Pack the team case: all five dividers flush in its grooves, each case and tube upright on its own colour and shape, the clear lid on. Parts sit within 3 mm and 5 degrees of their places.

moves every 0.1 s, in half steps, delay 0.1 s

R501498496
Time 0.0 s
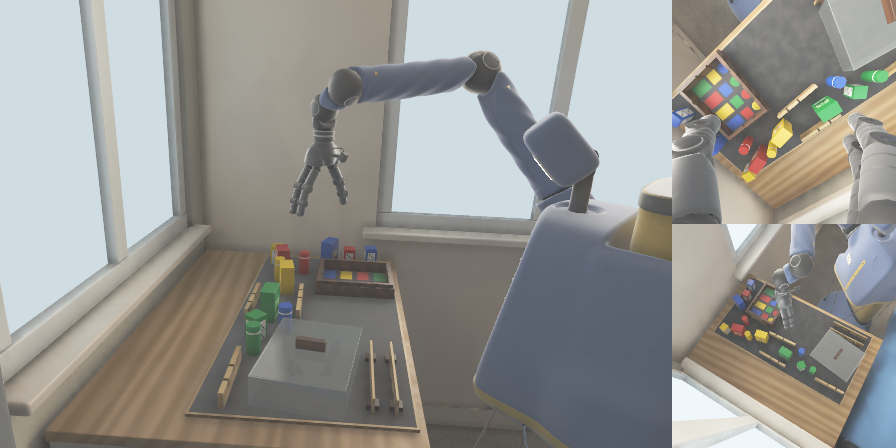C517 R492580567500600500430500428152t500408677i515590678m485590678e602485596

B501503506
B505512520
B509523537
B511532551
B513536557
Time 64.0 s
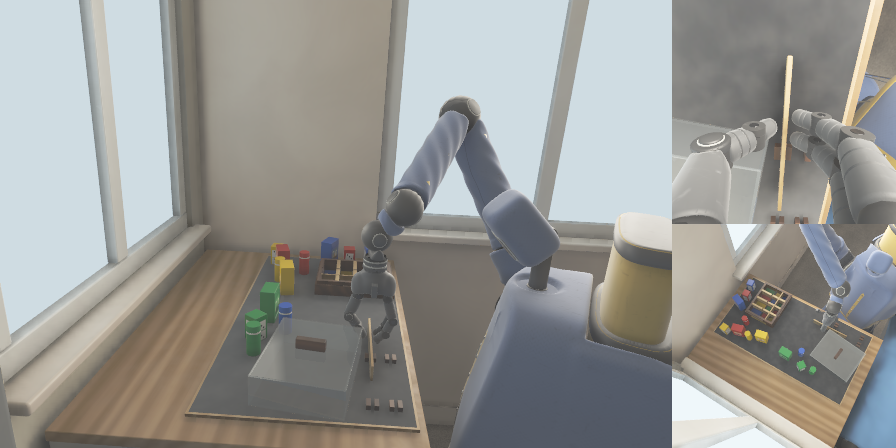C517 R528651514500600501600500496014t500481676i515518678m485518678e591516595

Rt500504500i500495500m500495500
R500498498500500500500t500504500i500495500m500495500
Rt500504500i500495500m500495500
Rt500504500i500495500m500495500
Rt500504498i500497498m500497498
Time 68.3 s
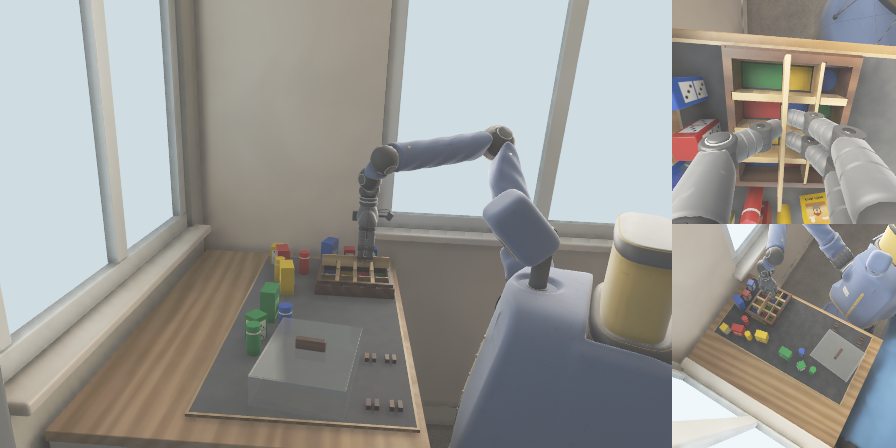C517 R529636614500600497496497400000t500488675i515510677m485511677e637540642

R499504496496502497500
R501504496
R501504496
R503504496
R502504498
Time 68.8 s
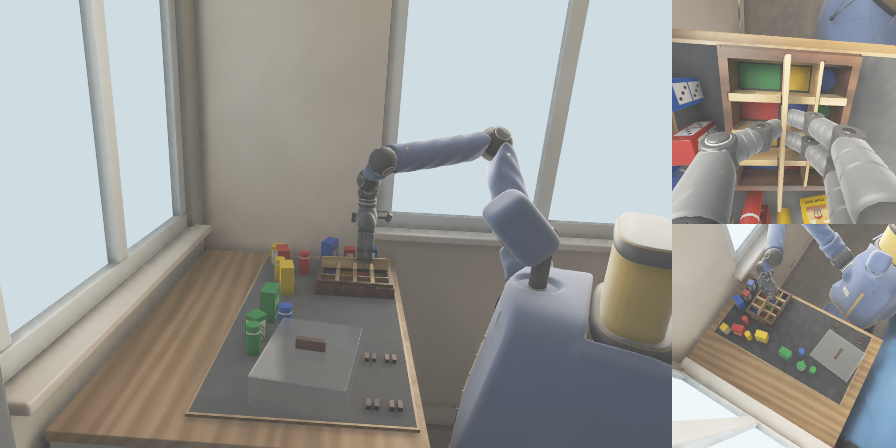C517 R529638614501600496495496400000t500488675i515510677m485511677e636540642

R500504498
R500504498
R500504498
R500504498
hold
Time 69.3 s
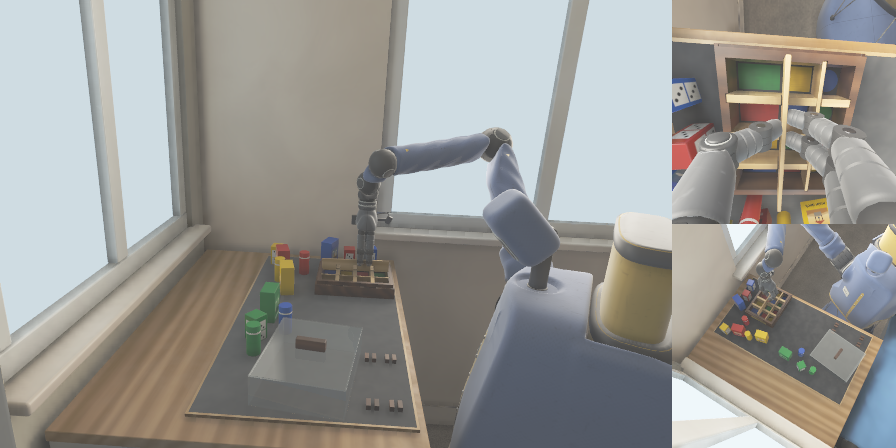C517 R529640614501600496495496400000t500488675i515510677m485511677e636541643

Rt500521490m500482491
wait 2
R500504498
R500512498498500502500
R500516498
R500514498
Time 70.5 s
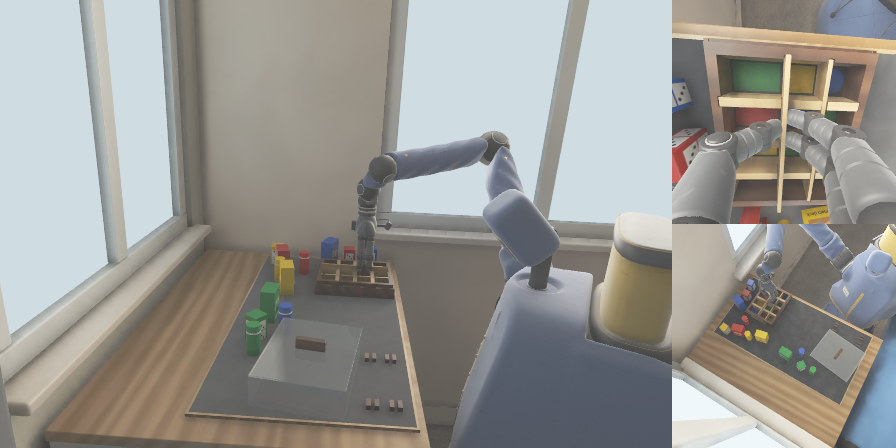C517 R529645614500600495495495400000t500488676i515510677m485511677e636545646

Rt500511495i500491496m500491496
Rt500501500i500499500m500499500
Rt500498500i500501500m500501500
Rt500497500i500503500m500502500
Rt500497499i500504499m500503499
Rm500503500
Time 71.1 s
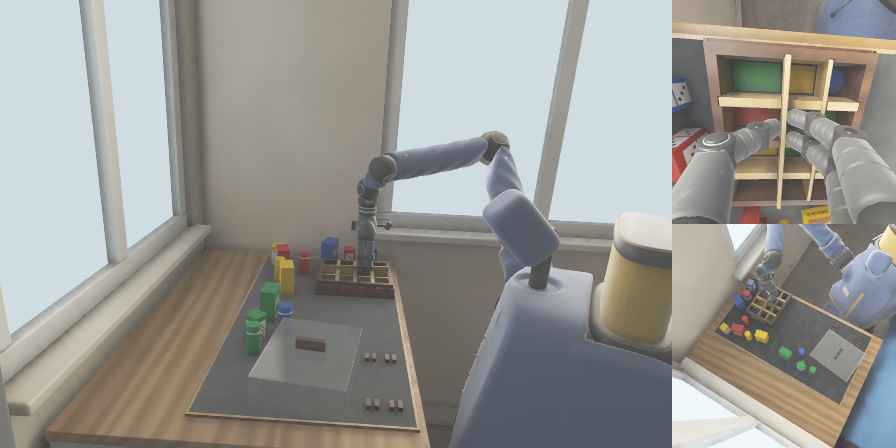C517 R529645614500600495495495400005t500485676i515513678m485513678e636545646

Ri500503500m500503500
Rt500498501i500502501
R500496498t500498501i500502501m500502501
R500488500t500498501
R497478506m500502500
R492468523502498498500m500501500e501484486
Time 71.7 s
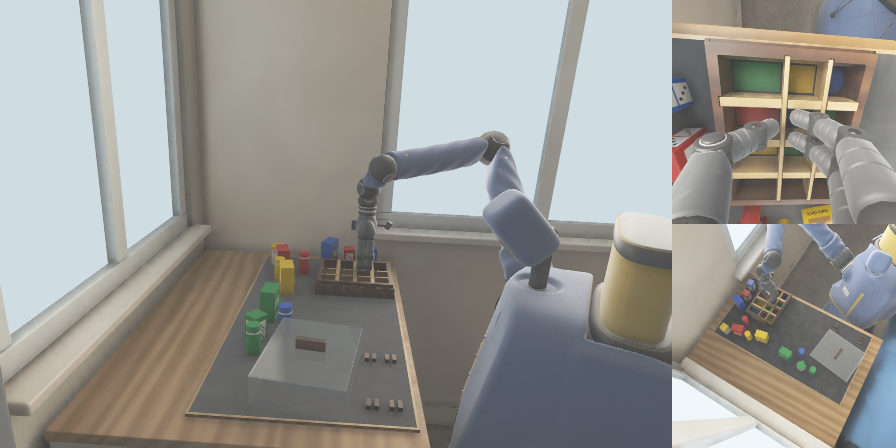C517 R529644614500600495495495400012t500482676i515517678m485516678e636545646

R486462544504498499500t500496500i500504500m500504500e497480483
R480464567504496501500t500487500i500513500m500512500e494486489
R475474583504494501500t500480500i500520500m500520500
R473484591506494501500
R472490590506494501500
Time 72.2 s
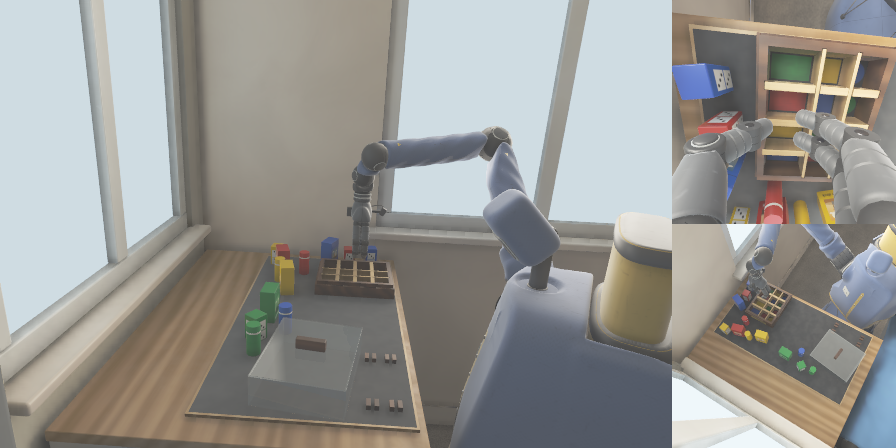C517 R524636629500600496498496400033t500471676i515527678m485527678e634540642

R476494579506494501500e474498495
R480494566506496501500
R486494544
R491498527
R496498511
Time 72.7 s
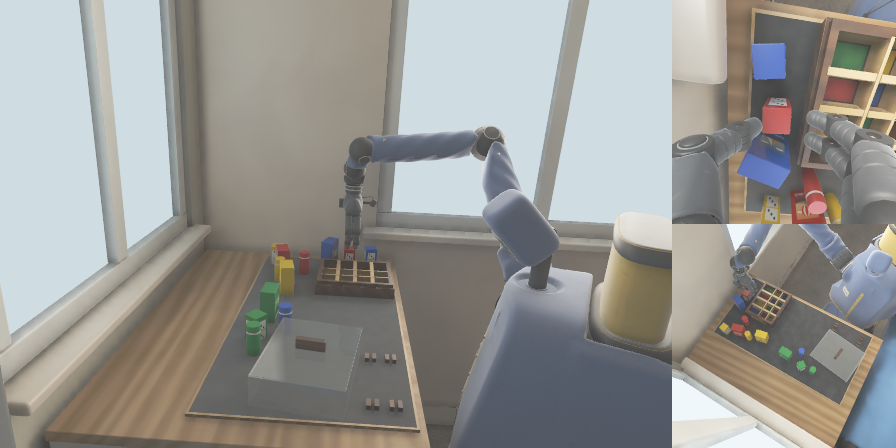C517 R518634649500600499502499400054t500461676i515537678m485538678e629540641

hold
hold
hold
R502506498502498500500
R502516498
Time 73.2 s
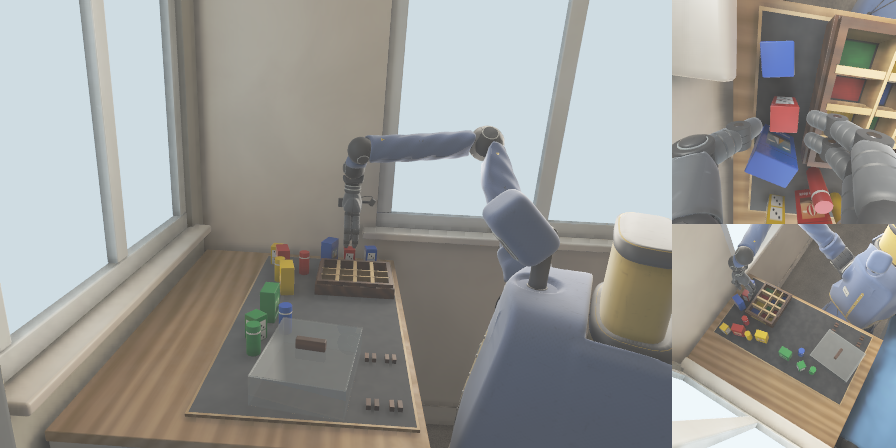C517 R517634651500600500502500400054t500461676i515537678m485538678e628540641

R502526498
R500532498
R501528496
R501518496t500504500i500496500m500496500
R500508498500500500500t500505500i500495500m500495500
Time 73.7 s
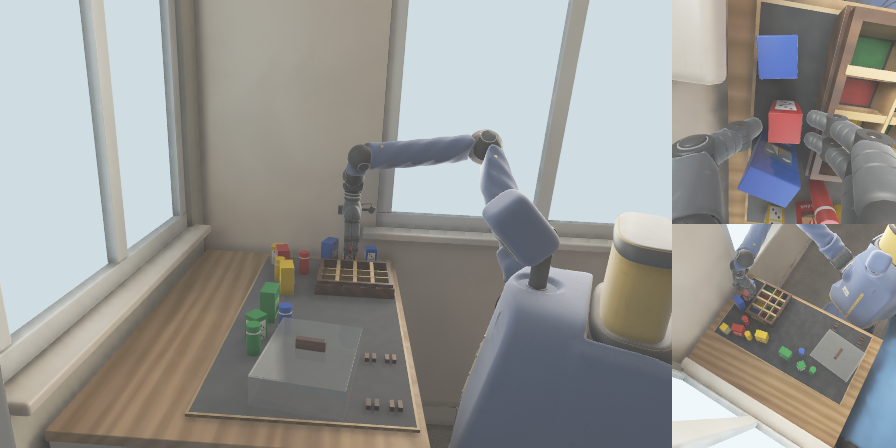C517 R517642651500600501503501400054t500461676i515537678m485538678e628544645

Ri500495500m500495500
Rt500505500i500495500m500495500
Rt500505500i500495500m500495500
Ri500495500m500495500
Rt500499500i500499500m500495500
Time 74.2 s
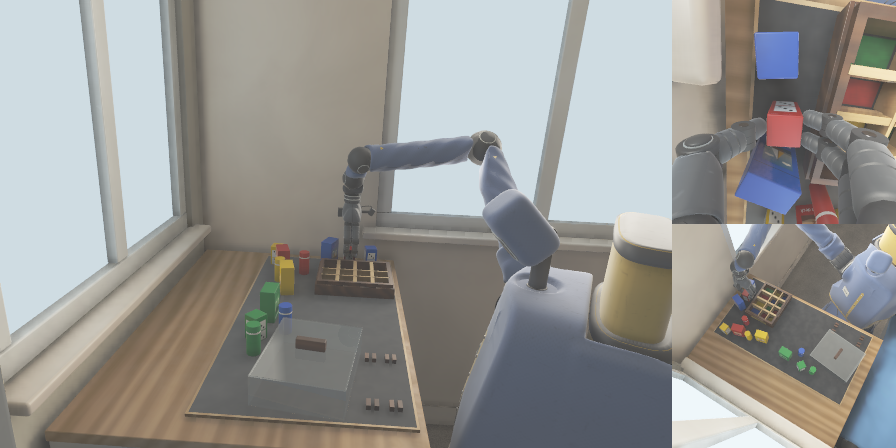C517 R517643651500600500503500400041t500468676i515531678m485531678e628545645

R502494498t500504499i500497499m500497499
R502486498t500509497i500494498m500495498e497494493
R501472496t500514496i500491497m500493497
R496452487t500512497i500492498
R490436476500502500500i500491498m500492498
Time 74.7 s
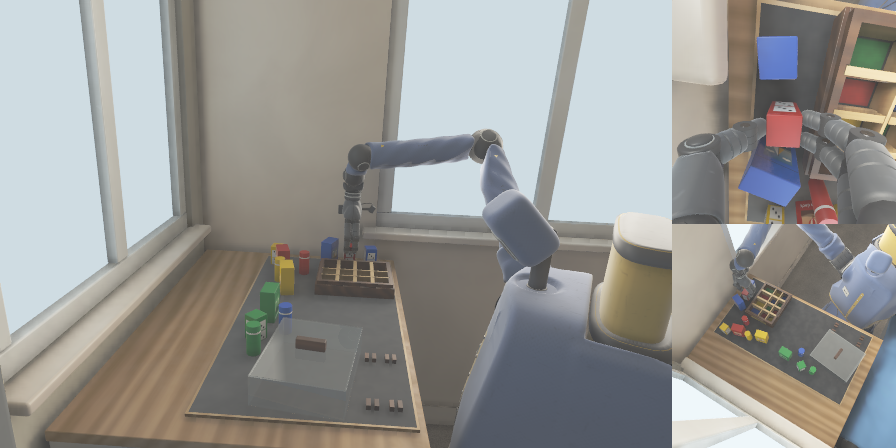C517 R517639651500600500503500400037t500469676i515529678m485529678e628543644

R480436452t500511497
R474448432500504498500e471470468
R465466414500504500500e465476471
R460482405500506500500e461486479
R460492403498506500500e457492482
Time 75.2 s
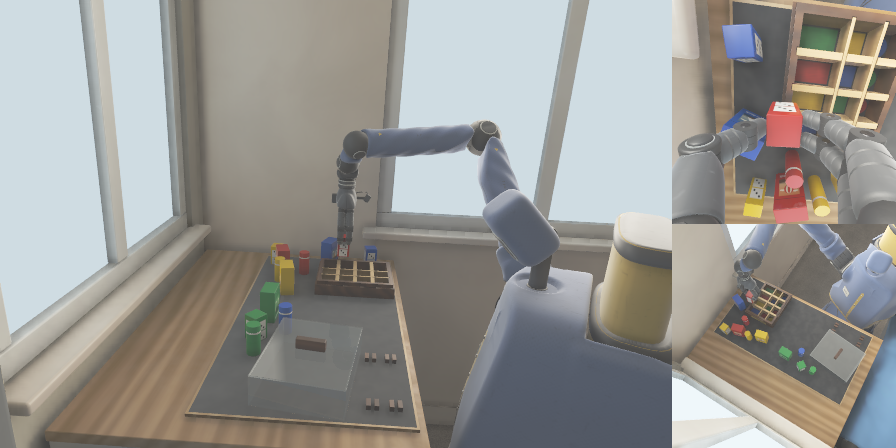C517 R510627634500600501500501400037t500470676i515529678m485529678e623535636

R460498403498504500500e456496484
R465500412498504500500e460498487
R471502426e465500492
R481506448498502502500e476504498
R490506468e485508503
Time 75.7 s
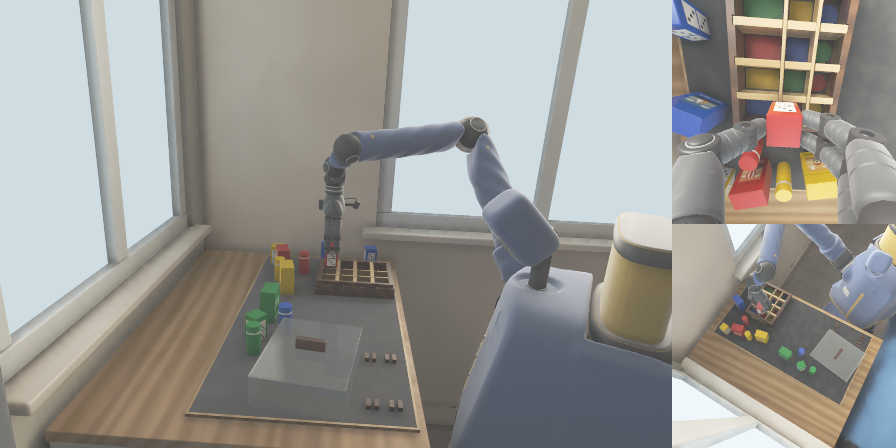C517 R501627611501600500496500400037t500470676i515529678m485529678e611532630

R497502485
hold
hold
hold
R499502496500500498500
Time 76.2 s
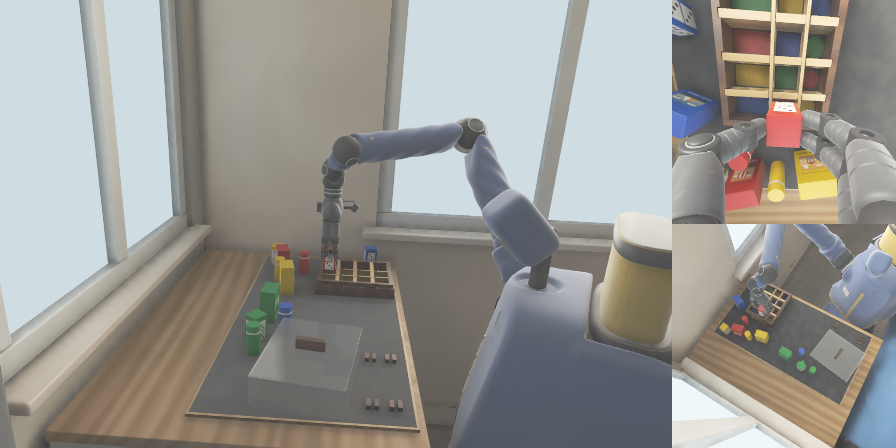C517 R500629609500600499496499400037t500470676i515529678m485529678e610533630

R497506495501500496500
R497510495
R501514496502500498500
R502522498
R500528498
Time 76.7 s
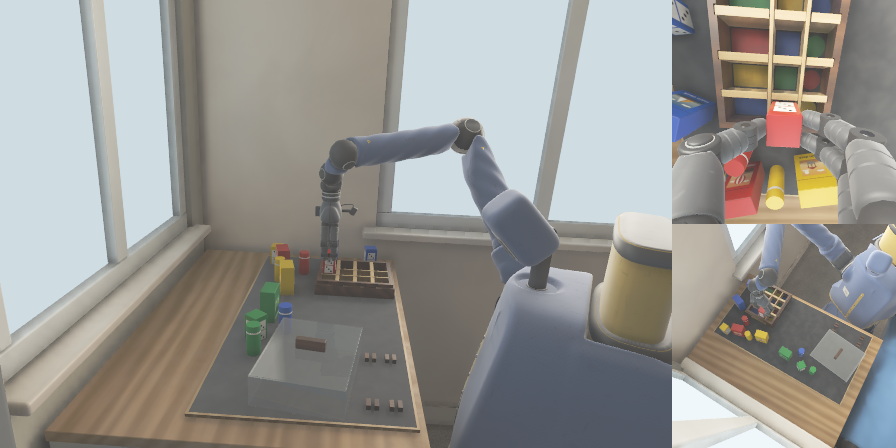C517 R499632608502600500496500400037t500470676i515529678m485529678e607533630

R500532498
R500532498
R502526498
R501518496e497510508
R501506496
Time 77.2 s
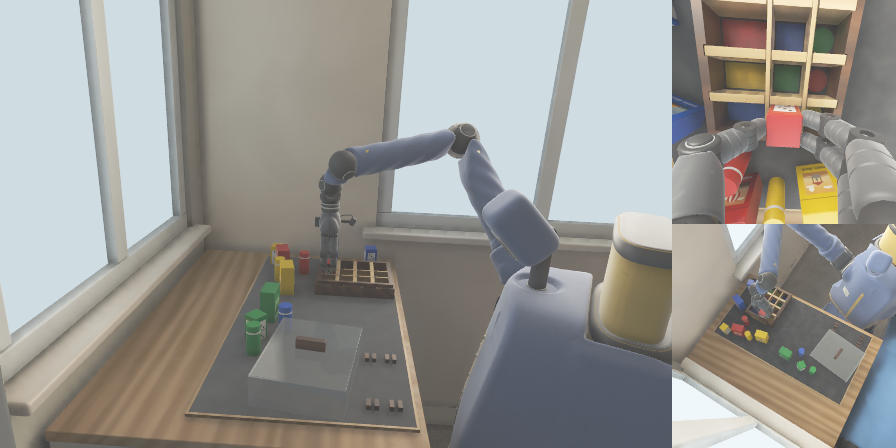C517 R499641609502600500496500400037t500470676i515529678m485529678e605538634

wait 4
Rt500506499i500496499m500496499
Rt500499500i500499500m500499500
Rt500498500i500502500m500502500
Rt500497500i500503500m500503500
Rt500497500i500504500m500504500
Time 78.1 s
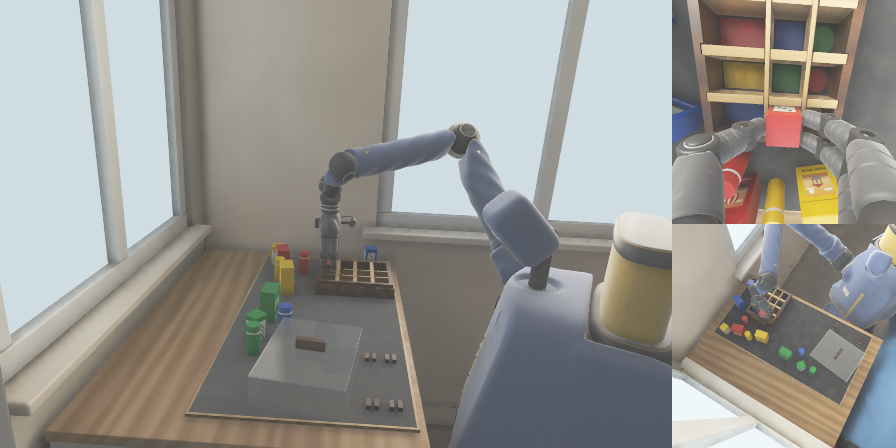C517 R499642608502600500496500400041t500467676i515530678m485531678e605538633

Rt500497500i500504500m500504500
hold
Rt500498500i500502500
R500488498500504500500
R496476497500508500500t500500501i500499500
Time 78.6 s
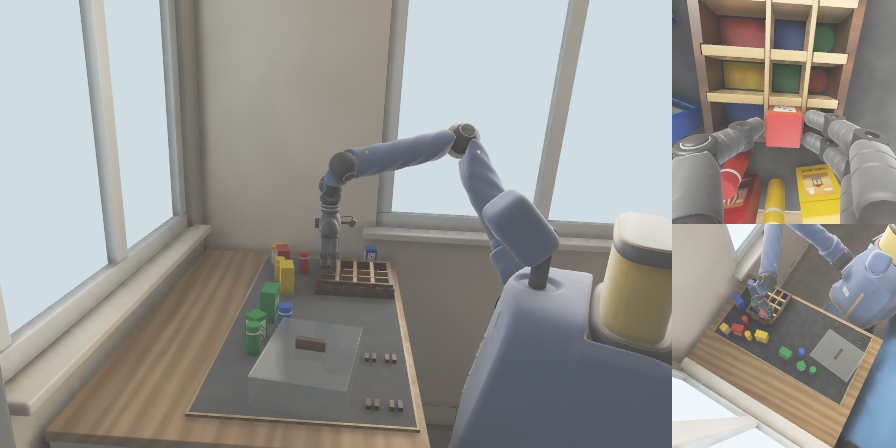C517 R499641608502600500495500400048t500464676i515535678m485535678e605538633

R484460499500518500500t500504500i500497500m500498500
R469450501500530500500t500503500e480484476
R449452503500544500500t500504499i500497500m500497500e466470453
R430460504502556502500t500500499i500499500m500499500e448478452
R422472506502562502500t500499500e435502468
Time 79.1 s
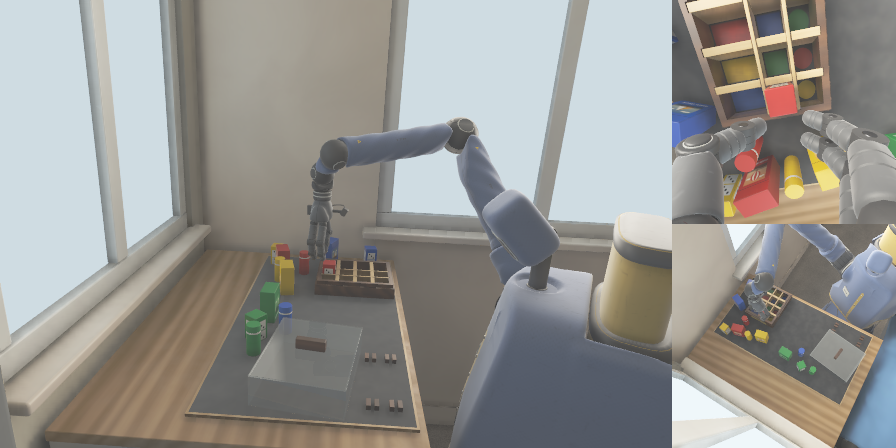C517 R490631609502600499467500406043t500467676i515532678m485533678e601533627

R419484508502564502500i500501500e431504465
R417490507502564502500e427502456
R418492505504560503500e423514464
R424498507504550503500e425526474
R434504506502538502500e433528480
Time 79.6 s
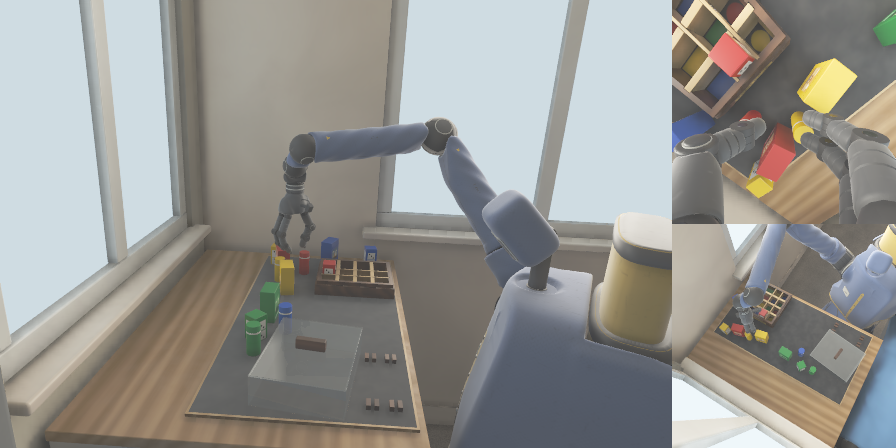C517 R467627612501600500420501440044t500466676i515532678m485533678e582533615

R455506504502524502500e451522489
R476508500502512502500
R492502499
R498498498
R501498496500500500500
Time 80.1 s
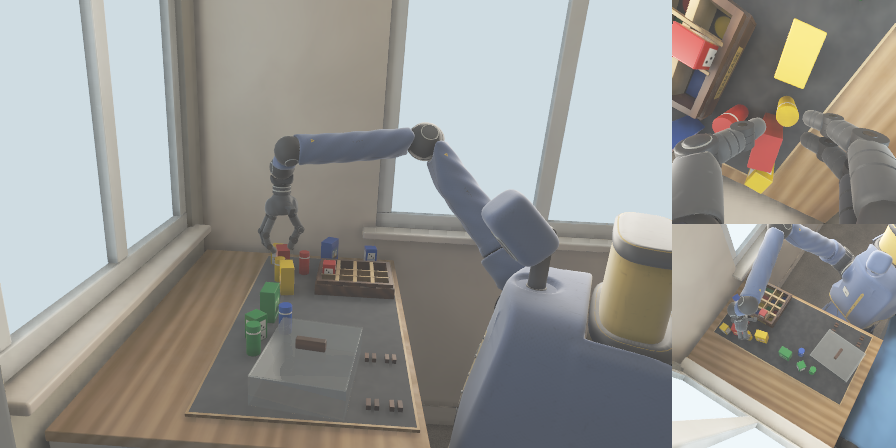C517 R458629613500600500411500454044t500466676i515533678m485533678e571538612

R501498496
hold
R500498498
R501506496
R499516492
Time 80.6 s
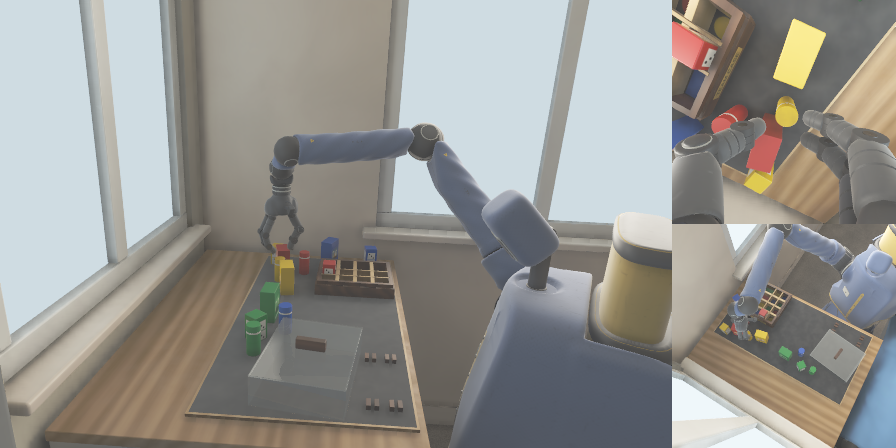C517 R458630613500600500411500454044t500466676i515533678m485533678e571538612

R499528492
R501536496
R502532498
R502522498t500504500i500496500m500496500
R501510496t500505500i500495500
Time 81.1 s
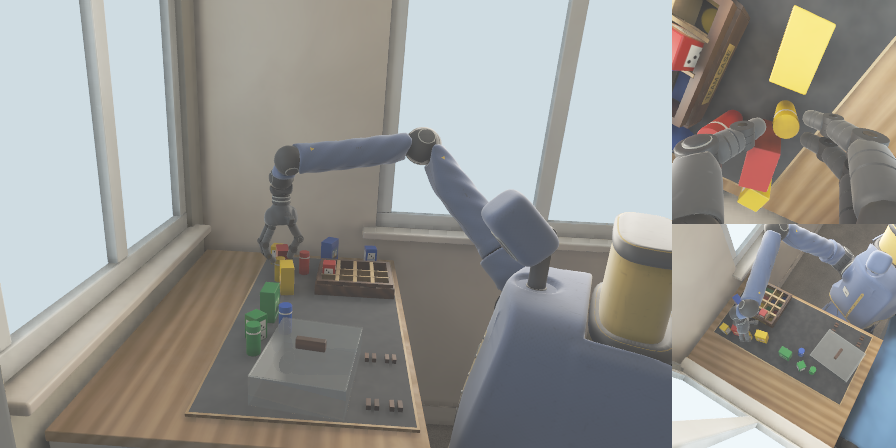C517 R458638612500600500411500454044t500466676i515533678m485533678e570541616

Ri500495500m500496500
Rt500505500i500495500m500496500
Rt500505500i500495500m500496500
Rt500505500i500495500m500496500
Rt500505500i500495500m500496500
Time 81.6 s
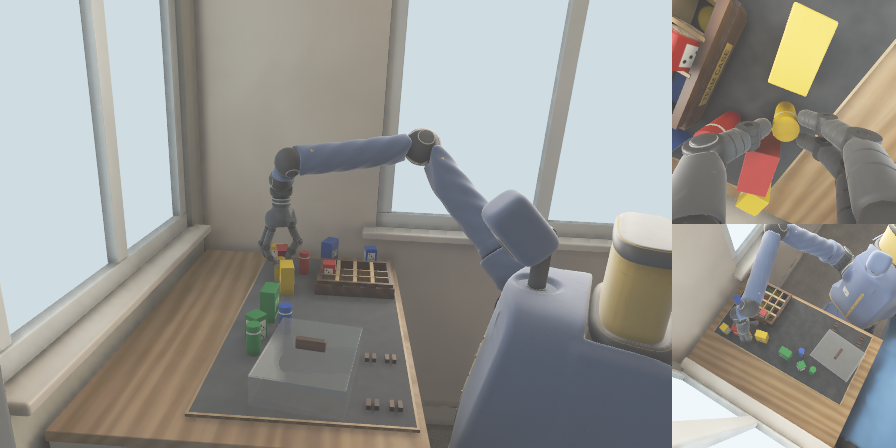C517 R458639612500600500411500454030t500473677i515525678m485527678e570542617

Rt500499500i500499500m500496500
Rt500503499i500497499m500498500
R500496498t500507498i500495498m500496499
R500486498t500510497i500494498m500496498
R500472498t500508498i500495499e499488484
R503446496i500494498m500495498
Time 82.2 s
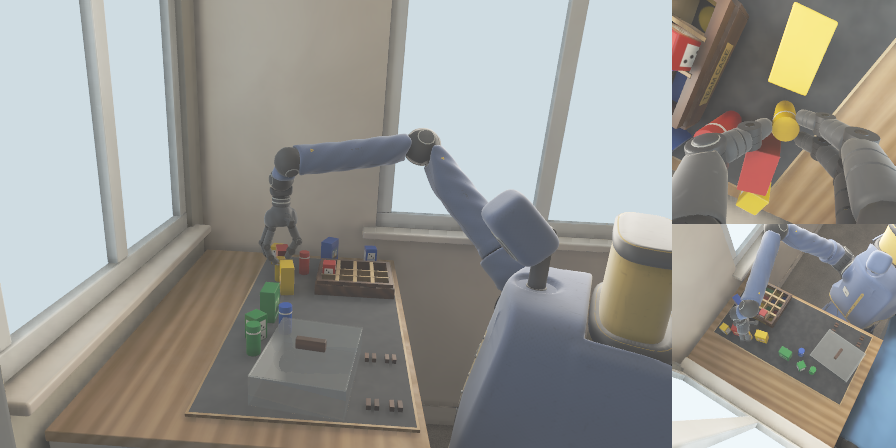C517 R458638612500600500411500454027t500475677i515524678m485525678e570542617

R505424495t500508498e504460454
R516410493t500509497i500493498m500494499e517446442
R529404487i500492498m500493499e527448450
R550416481t500510496m500493498e545458478
R570436472t500510497e563464501
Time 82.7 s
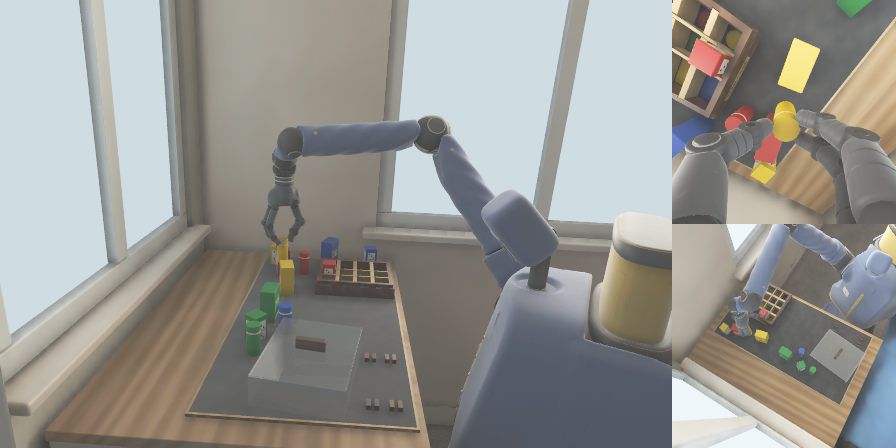C517 R461619611500600500411500454026t500475677i515524678m485525678e576530605

R585460467500498500500e578472520
R594478462i500491497e585482534
R599492461e586492542
R596502462498500500500e582498543
R581518468e566508542
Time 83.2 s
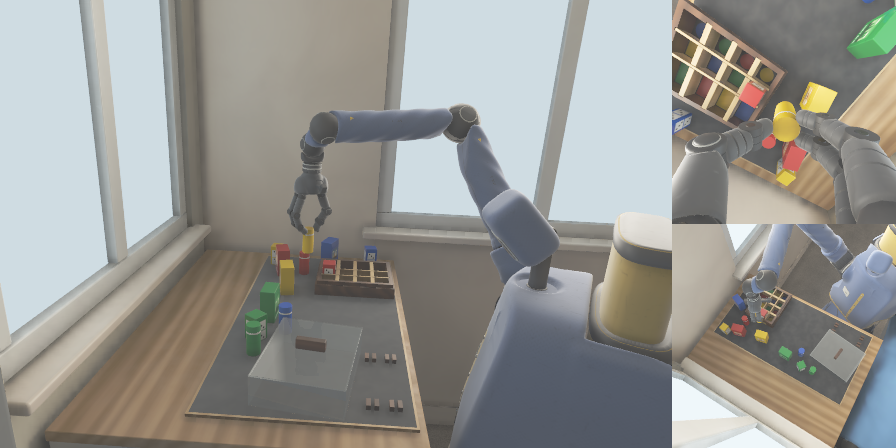C517 R485609602499600501412499453026t500476676i515524678m485525678e599522611

R561534475e543516542
R538552482e518524544
R518560489e503530541
R507550495e496526532
R503530496
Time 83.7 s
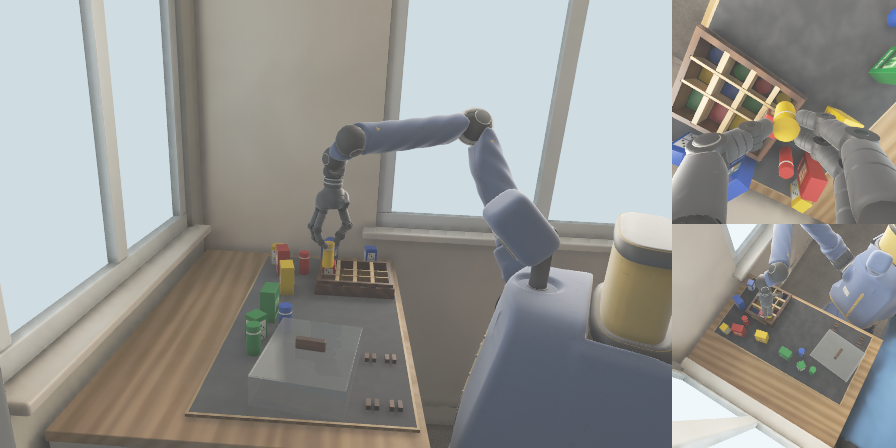C517 R499620597499600500412499453026t500475677i515524678m485525678e610526622

R503512496
hold
hold
hold
R500502498
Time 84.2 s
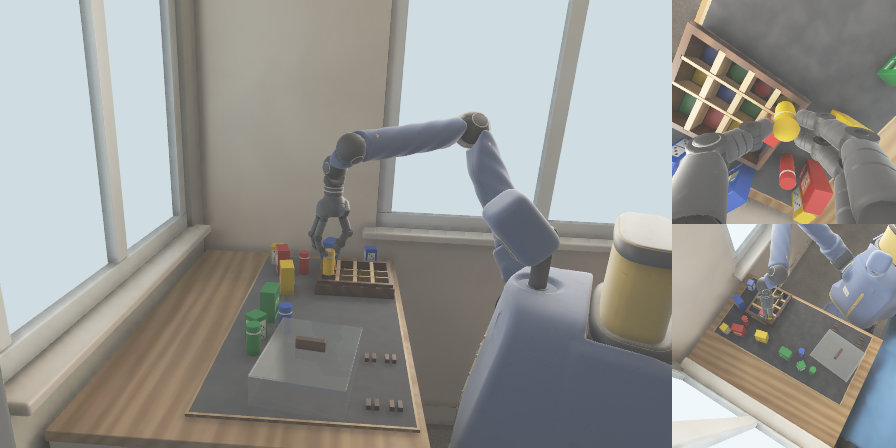C517 R500624597499600500412499453026t500475677i515524678m485525678e610528624

R501508496500500498500
R501510496
R499512496
R500520498
R500530498
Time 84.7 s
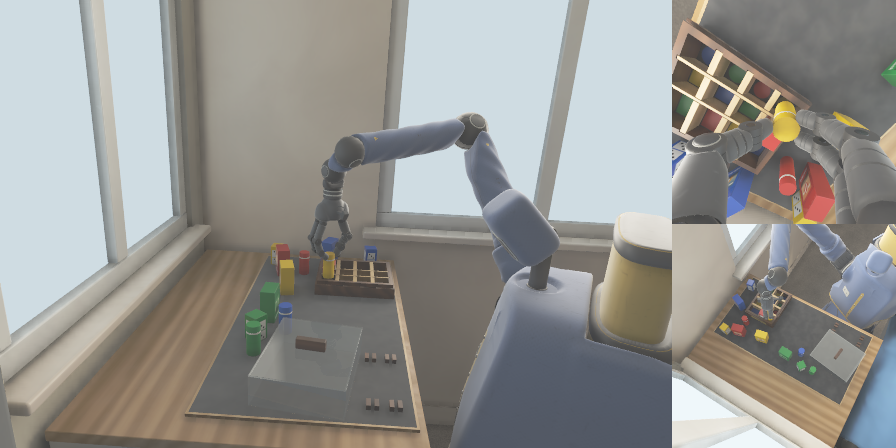C517 R499628596500600500412500453026t500475677i515524678m485525678e608529625

R500534498
R501532496e494516513
R501526496e496512509
R501518496
hold
